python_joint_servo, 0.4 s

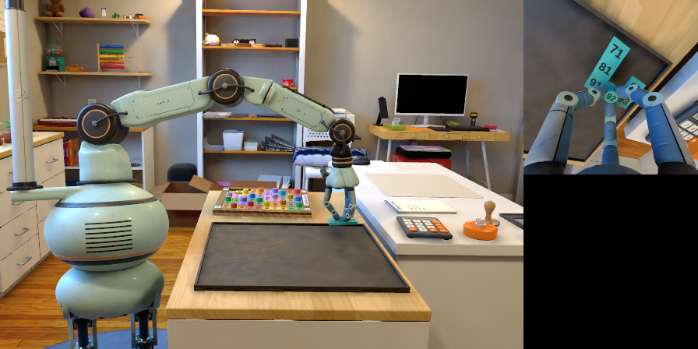R joints 111 70 48 12 62 -8, -289 -658 785, -2 -6 -100, -31 -95 6, 16, tips 0 -16 147, 14 9 147, -13 7 146. Torso joints 190. Base. Camera -1521 -6 1197, 93 -30 -21, -30 -95 2
arm.servo_j([1.931, 1.230, 0.843, 0.201, 1.078, -0.133])
arm.gripper.move(0.016)
arm.move_thumb(0.000, -0.016, 0.147)
arm.move_index(0.014, 0.009, 0.147)
arm.move_middle(-0.013, 0.007, 0.146)
torso.move(0.190)
base.move(0.000, 0.000, 0.000)

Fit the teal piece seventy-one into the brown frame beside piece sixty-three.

arm.servo_j([1.844, 1.043, 1.171, 0.206, 0.923, 0.129])
arm.gripper.move(0.001)
arm.move_thumb(0.000, -0.011, 0.145)
arm.move_index(0.008, 0.004, 0.144)
arm.move_middle(-0.008, 0.005, 0.144)
